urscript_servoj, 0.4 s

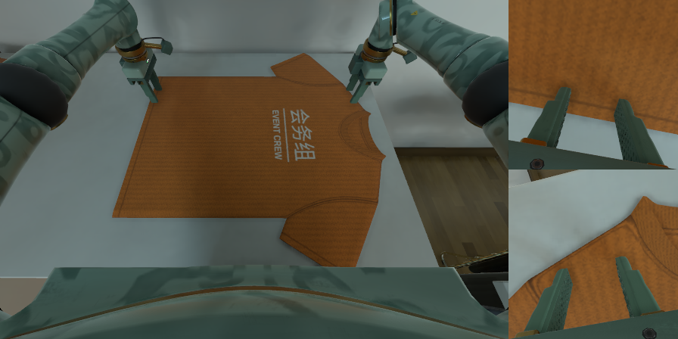R joints 90 26 -83 40 -129 100 -107, 668 -310 30, 0 0 -100, -100 -1 0, 45. L joints 87 21 -71 32 103 -104 -48, 675 313 26, -1 1 -100, -100 0 1, 45. Torso joints 239. Base. Head 0 63. Camera 173 0 473, 45 0 -89, 0 -100 0
servoj([1.5769, 0.4473, -1.4555, 0.6952, -2.2470, 1.7372, -1.8639]) # right
rq_move(151) # right
servoj([1.5210, 0.3702, -1.2306, 0.5606, 1.7925, -1.8109, -0.8392]) # left
rq_move(151) # left
set_torso([0.239])
set_base([0.000, 0.000, 0.0000])
set_head([-0.0008, 1.0983])

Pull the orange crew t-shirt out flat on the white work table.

servoj([1.5617, 0.4339, -1.4522, 0.6683, -2.2435, 1.7146, -1.8673]) # right
servoj([1.5079, 0.3615, -1.2310, 0.5440, 1.7762, -1.7838, -0.8587]) # left
set_base([0.000, 0.000, -0.0002])
